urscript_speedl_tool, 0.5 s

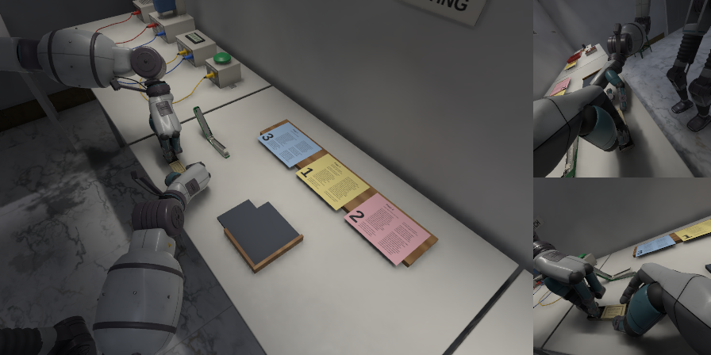R -243 655 601, -47 55 70, 83 1 55, 15, tips 22 34 153, 23 83 154, 9 55 81. L -291 642 664, -10 99 -8, -57 1 82, 0, tips 21 -47 154, 25 -66 155, 8 -55 85. Base. Camera 1453, 0 75 66, 100 0 0

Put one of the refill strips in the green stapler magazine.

speedl(in_tool([0.000, 0.000, 0.000, 0.00, 0.00, 0.00]), a=5) # right
rq_move(255) # right
set_thumb([0.000, 0.000, 0.000]) # right
set_index([0.000, 0.000, 0.000]) # right
set_middle([0.000, 0.000, 0.000]) # right
speedl(in_tool([0.003, 0.000, -0.019, 0.00, 0.00, 0.00]), a=5) # left
rq_move(255) # left
set_thumb([0.000, 0.000, 0.000]) # left
set_index([0.000, 0.000, 0.000]) # left
set_middle([0.000, 0.000, 0.000]) # left
set_base([0.000, 0.000, 0.000])
